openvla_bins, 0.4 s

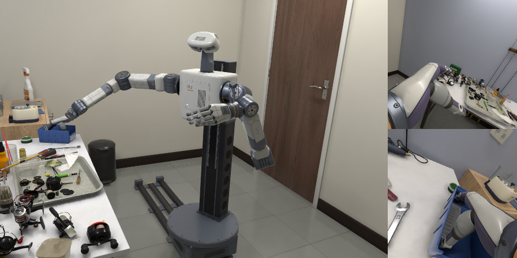R -811 44 1902, -21 97 12, -98 -20 -5, 96, tips 15 -17 120, 21 111 121, 4 112 123, -12 112 119, -28 107 100. L 2 -49 1269, -91 30 29, 31 3 95, 96, tips 15 12 123, 21 -106 124, 4 -106 125, -13 -107 122, -28 -104 102. Base. Camera 671, 4 -96 -29

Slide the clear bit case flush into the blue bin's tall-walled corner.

122 117 126 120 109 177 255 128 128 128 128 128 128 128 128 128 128 128 128 128 128 128 128 128 128 128 128 128 255 128 128 128 128 128 128 128 128 128 128 128 128 128 128 128 128 128 128
